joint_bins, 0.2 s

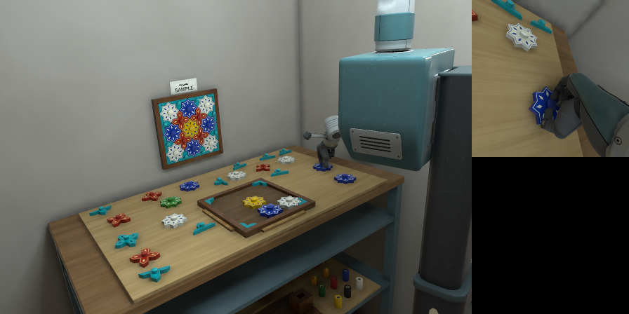R joints 61 75 -95 94 33 -50 93, 492 -472 19, -1 0 -100, 73 -69 0, 8, tips 18 30 105, 18 63 107, 6 43 70, -10 40 61, -21 39 56. Torso joints 828. Base. Camera -249 774 580, 67 -66 -33, -72 -69 -8

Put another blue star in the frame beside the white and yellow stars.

132 132 131 134 132 123 123 0 127 130 127 128 126 128 128 128 127 128 128 127 128 127 127 128 128 128 128
